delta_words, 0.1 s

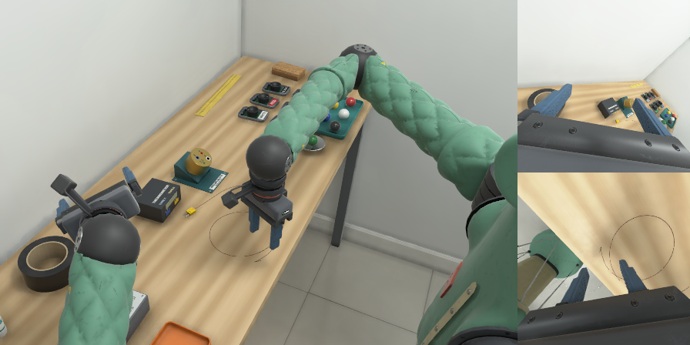R 41 765 759, 0 100 0, -66 0 76, 56. L -266 570 665, -35 28 89, 85 -29 43, 110. Camera 834, 2 62 79, 100 -4 0

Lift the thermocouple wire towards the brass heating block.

R down 22 away 1 tipaway 0 close 40 L right 0 tipaway 0
